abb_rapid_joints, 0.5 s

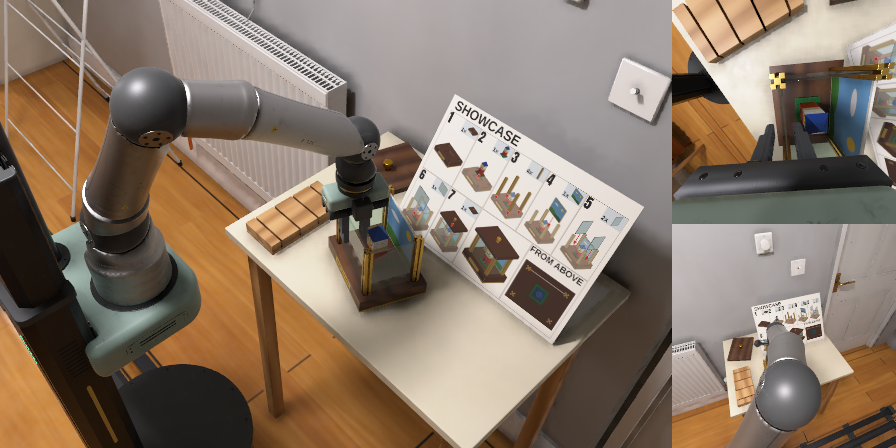R joints -89 -27 -114 118 -31 55 104, 379 -254 929, 0 -1 -100, 93 -38 0, 26. Torso joints 451. Camera -221 -863 1850, 46 51 -72, 74 -67 1
MoveAbsJ [-89.1,-27.3,-113.7,117.5,-31.2,54.8,104.1], vmax, fine, tool0;
g_MoveTo 26.0;
Set_torso [451.5];

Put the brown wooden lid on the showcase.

MoveAbsJ [-86.8,-23.2,-109.1,115.6,-26.9,58.8,102.9], vmax, fine, tool0;
